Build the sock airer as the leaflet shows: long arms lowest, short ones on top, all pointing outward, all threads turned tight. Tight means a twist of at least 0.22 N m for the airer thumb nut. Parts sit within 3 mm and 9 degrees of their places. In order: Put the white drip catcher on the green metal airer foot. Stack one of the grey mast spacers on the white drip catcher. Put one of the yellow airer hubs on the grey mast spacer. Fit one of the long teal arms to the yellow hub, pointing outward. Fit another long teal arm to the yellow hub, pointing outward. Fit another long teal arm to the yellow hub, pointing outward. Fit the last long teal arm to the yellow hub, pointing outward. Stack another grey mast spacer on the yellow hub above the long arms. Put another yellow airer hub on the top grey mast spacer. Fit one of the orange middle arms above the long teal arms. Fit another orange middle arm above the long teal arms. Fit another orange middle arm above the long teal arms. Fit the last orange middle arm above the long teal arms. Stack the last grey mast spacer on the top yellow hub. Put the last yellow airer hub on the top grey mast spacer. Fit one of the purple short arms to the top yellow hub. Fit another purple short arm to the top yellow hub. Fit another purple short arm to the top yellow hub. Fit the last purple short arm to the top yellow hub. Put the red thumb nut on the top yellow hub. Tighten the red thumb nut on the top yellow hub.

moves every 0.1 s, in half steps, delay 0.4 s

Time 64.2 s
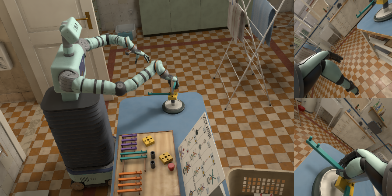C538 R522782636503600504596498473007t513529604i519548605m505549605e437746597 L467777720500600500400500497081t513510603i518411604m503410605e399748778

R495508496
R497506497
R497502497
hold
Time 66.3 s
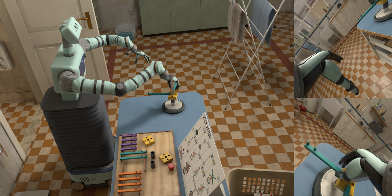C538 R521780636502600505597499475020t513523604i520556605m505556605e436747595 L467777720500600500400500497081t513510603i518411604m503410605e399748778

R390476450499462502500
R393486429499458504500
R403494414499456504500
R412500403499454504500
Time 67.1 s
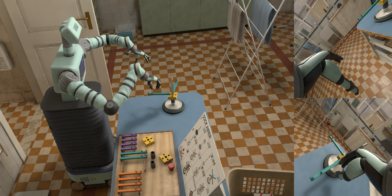C538 R485772621502600504598498522020t513523604i520556605m505555606e418755553 L467777720500600500400500497081t513510603i518411604m503410605e399749778

R443518384499448502500e407496449
R447520383499450502500e420498462
R451524381499450502500e435500475
R455526379497450500500e449498483
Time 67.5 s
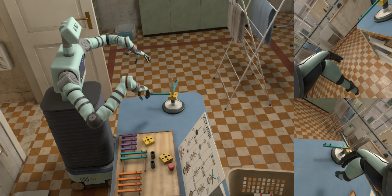C538 R469774597500600503583498556020t513523604i520556605m505555606e396756535 L467777720500600500400500497081t513510603i518411604m503410605e399749778

R457526380497452500500e465494489
R458528379497454500500e479492491
R462530380497456500500e492490494
R465534380497458500500e505488497
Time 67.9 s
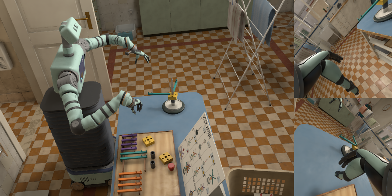C538 R457780568500600502552498586020t513523604i520556605m505555606e380756528 L467777720500600500400500497081t513510603i518411604m503410605e399749777

R466538381497462500500e518488500
R468540385497466500500e529490503
R476538407497474500500
R483532433497482500500
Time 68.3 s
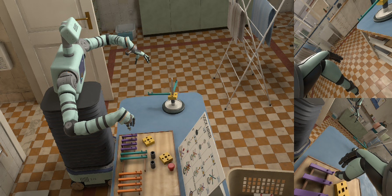C538 R450786545500600501524499597020t513523604i520556605m505555606e376754527 L467777720500600500400500497081t513510603i518411604m503410605e399749777

R489526460496490502500
R493518481
R495508493
hold
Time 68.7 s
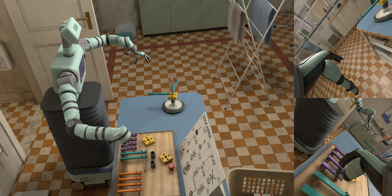C538 R444796521500600502500498600020t513523604i520556605m505555606e382753528 L467777720500600500400500497081t513510603i518411604m503410605e399749777

hold
hold
hold
hold
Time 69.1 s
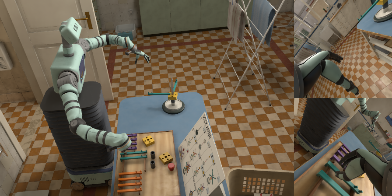C538 R444799518500600500499500600020t513523604i520556605m505555606e383754529 L467777720500600500400500497081t513510603i518411604m503410605e399749777

R499496504
R501496506
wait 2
R499514502
R499530502t500503500i500497500m500497500
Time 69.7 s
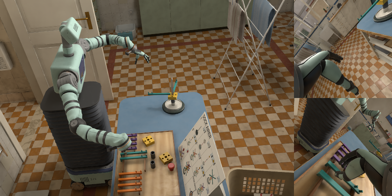C538 R444799519499600500499500600020t513523604i520556605m505555606e384754529 L467777720500600500400500497081t513510603i518411604m503410605e399749777

R499526502t500505500i500494500m500494500
R499514502
Rt500504500i500494500m500494500
Rt500504500i500496500
